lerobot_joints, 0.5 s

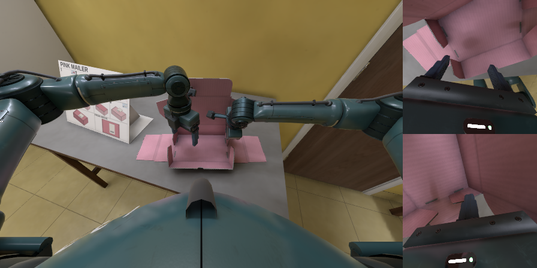R joints 85 36 -100 110 51 -74 -7, 507 -115 923, 50 -1 -87, 87 0 50, 0. L joints 89 26 -91 101 89 -88 38, 433 62 968, 0 -1 -100, -60 -80 1, 89. Torso joints 412. Base. Head 0 48. Camera 107 0 1339, 67 0 -74, 0 -100 0
{"right_j1.pos": 84.7, "right_j2.pos": 35.9, "right_j3.pos": -99.6, "right_j4.pos": 110.4, "right_j5.pos": 51.2, "right_j6.pos": -74.2, "right_j7.pos": -7.2, "right_grip.pos": 0, "left_j1.pos": 89.4, "left_j2.pos": 26.1, "left_j3.pos": -91.5, "left_j4.pos": 101.0, "left_j5.pos": 89.4, "left_j6.pos": -88.2, "left_j7.pos": 38.3, "left_grip.pos": 81, "t1.pos": 412.4, "forward.pos": 0.0, "left.pos": 0.0, "turn_left.pos": 0.0, "pan.pos": 0.0, "tilt.pos": 47.9}

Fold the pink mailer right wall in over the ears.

{"right_j1.pos": 84.6, "right_j2.pos": 35.5, "right_j3.pos": -100.7, "right_j4.pos": 109.7, "right_j5.pos": 52.0, "right_j6.pos": -73.5, "right_j7.pos": -7.2, "right_grip.pos": 0, "left_j1.pos": 90.7, "left_j2.pos": 35.4, "left_j3.pos": -92.3, "left_j4.pos": 112.9, "left_j5.pos": 89.8, "left_j6.pos": -88.1, "left_j7.pos": 2.0, "left_grip.pos": 73, "t1.pos": 411.9, "forward.pos": 0.0, "left.pos": 0.1, "turn_left.pos": 0.0, "pan.pos": 0.0, "tilt.pos": 47.9}
